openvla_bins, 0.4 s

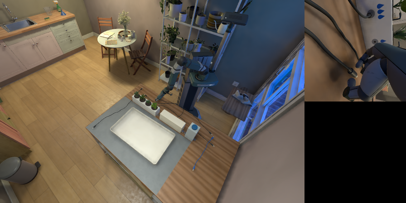R 59 -33 1748, -44 26 86, -62 61 -50, 18, tips 17 24 106, 17 70 108, 6 44 74. Base. Camera 2159, 2 -63 -77

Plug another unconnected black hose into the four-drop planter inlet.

128 132 133 128 128 128 47 128 128 128 128 128 128 128 128 128 128 128 128
